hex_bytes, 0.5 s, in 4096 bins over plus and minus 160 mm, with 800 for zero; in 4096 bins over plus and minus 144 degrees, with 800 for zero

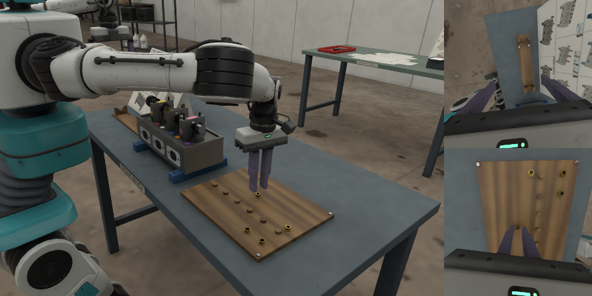R 102 467 752, -1 100 0, -89 -1 -46, 22. L -409 289 1278, 0 100 0, 80 0 59, 128. Base. Camera 504, 0 43 90, 100 -1 0

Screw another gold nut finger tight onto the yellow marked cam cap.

8007F88538048017FAD30800800800800800800004800800800
